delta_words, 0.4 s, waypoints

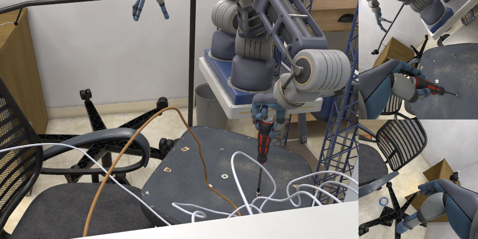R -89 337 1220, 0 100 0, -98 0 -18, 81, tips 13 -10 103, 18 89 104, 3 90 105, -11 90 102. L 195 434 691, -3 100 4, 47 5 -88, 21, tips 11 -20 104, 19 -52 105, 4 -55 105, -8 -36 47. Camera 1289, 0 51 86, 100 -1 0

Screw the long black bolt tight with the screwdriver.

R right 0 tipaway 0 L left 2 up 1 near 1 ccw 42 close 15t501478493i500505498m500515493r500500500
